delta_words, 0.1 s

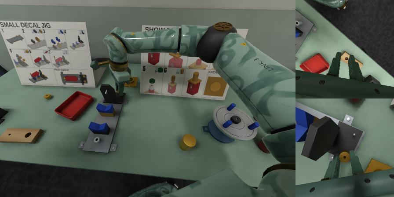R -133 358 341, -17 98 -11, -51 0 86, 25. L -382 222 71, -1 100 0, -92 -1 -39, 20. Base. Camera 1208, 0 77 64, 100 0 0

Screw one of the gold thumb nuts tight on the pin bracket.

R down 6 tipaway 0 close 25 L right 0 B500500500
